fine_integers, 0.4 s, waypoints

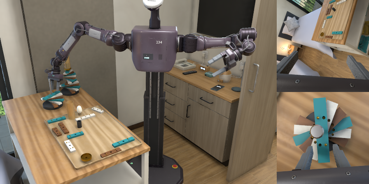R -21 -760 126, 23 -8 -97, -32 -95 0, 44. L 387 331 473, 20 -84 -50, -55 33 -77, 110. Base. Camera 1786 101 951, -91 -11 -41, -12 99 0
-2056,-76038,12558,30331,-5006,3797,4412,38707,33100,47278,9118,-24563,14946,11000,0,0,0

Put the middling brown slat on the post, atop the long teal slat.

-1416,-72942,19558,30825,-2808,3976,4412,38660,33164,47267,9050,-24554,15016,11000,-35,3,-3
